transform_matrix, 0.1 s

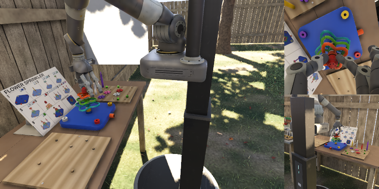R 534 85 176, 0 -1 -100, -95 31 0, 17, tips 0 -20 174, 30 99 175, 0 20 177, -30 98 175. Base. Camera -104 833 559, 32 -84 -43, -94 -33 -5
matrix: -0.308 -0.951 0.001 0.534 -0.951 0.308 -0.006 0.085 0.006 -0.003 -1.000 0.176; gripper: 0.017; thumb: 0.000 -0.020 0.174; index: 0.030 0.099 0.175; middle: 0.000 0.020 0.177; ring: -0.030 0.098 0.175
base: 0.000 0.000 0.000

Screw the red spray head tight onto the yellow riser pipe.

matrix: -0.305 -0.952 0.002 0.537 -0.952 0.305 -0.004 0.087 0.003 -0.003 -1.000 0.178; gripper: 0.003; thumb: 0.000 -0.015 0.172; middle: 0.000 0.009 0.173; ring: -0.030 0.096 0.176
